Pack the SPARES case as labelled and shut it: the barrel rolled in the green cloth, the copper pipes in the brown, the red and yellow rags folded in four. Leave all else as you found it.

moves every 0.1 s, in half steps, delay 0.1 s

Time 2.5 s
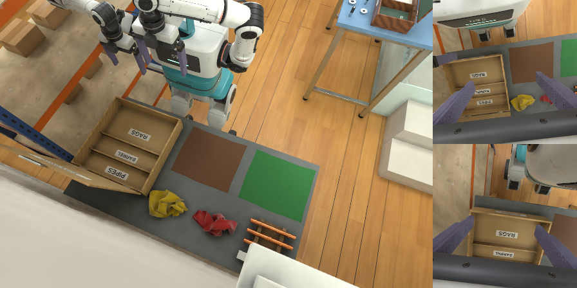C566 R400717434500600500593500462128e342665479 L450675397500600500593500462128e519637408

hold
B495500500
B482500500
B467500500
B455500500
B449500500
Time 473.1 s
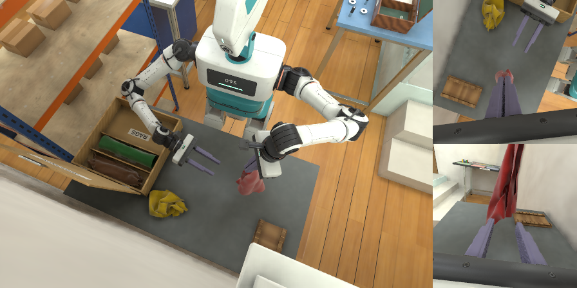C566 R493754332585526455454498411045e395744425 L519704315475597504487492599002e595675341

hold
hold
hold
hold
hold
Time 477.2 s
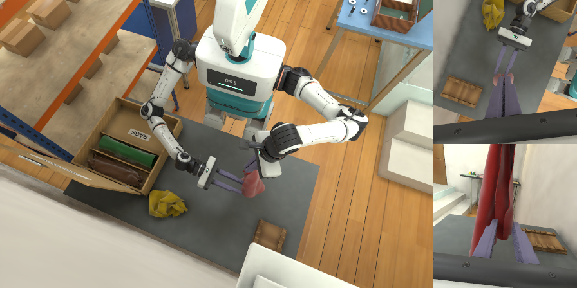C566 R520757312591517462462500408031e418752400 L519704315475597504487492599002e595675341

R500506500
hold
hold
hold
hold
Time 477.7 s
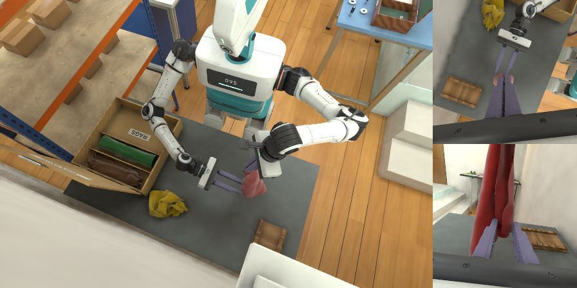C566 R520759312591517462462500408031e419753400 L519704315475597504487492599002e595675341

hold
hold
hold
hold
hold
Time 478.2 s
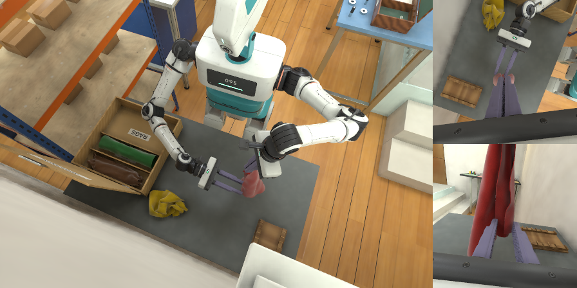C566 R520759312591517462462500408031e419753400 L519704315475597504487492599002e595675341

hold
hold
hold
R502500496502500499493
R504502492502500499483
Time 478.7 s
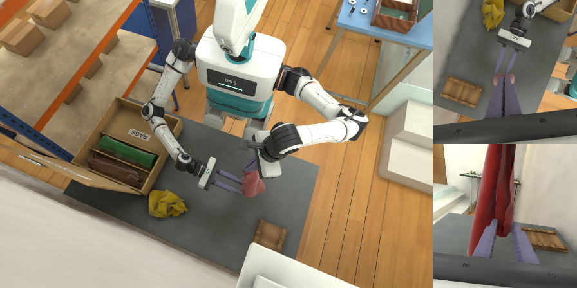C566 R520759311591517462462500408031e419753400 L519704315475597504487492599002e595675341

R506502491
R508500494500500500469
hold
R502500499
hold
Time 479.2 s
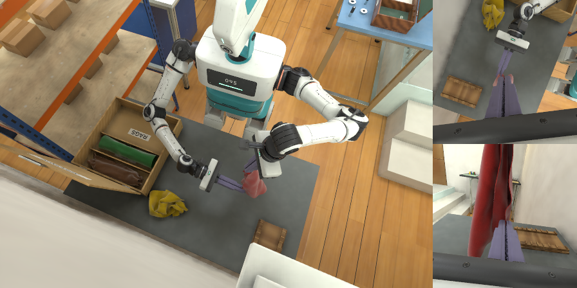C566 R522759310591517463462500408002e421753399 L520704315475597504487492599002e595675341

hold
hold
hold
hold
hold
